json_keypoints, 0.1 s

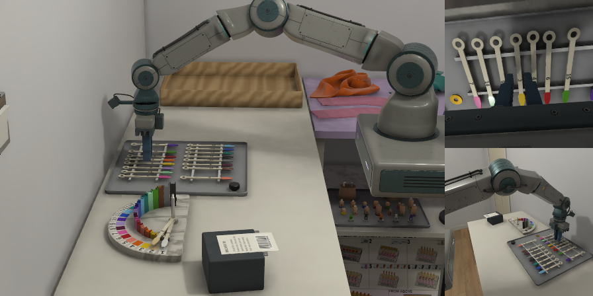R 732 -42 43, 0 0 -100, 2 -100 0, 16. Base. Camera 434 1792 806, 5 -93 -37, -100 -5 0
{"arm": {"points": [731.9, -41.8, 162.7, 732.0, -23.9, 42.7, 732.7, -60.0, 42.7]}, "base": [0.0, 0.0, 0.000]}

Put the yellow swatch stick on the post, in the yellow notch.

{"arm": {"points": [732.0, -41.8, 148.6, 732.1, -23.9, 28.5, 732.8, -59.9, 28.6]}}
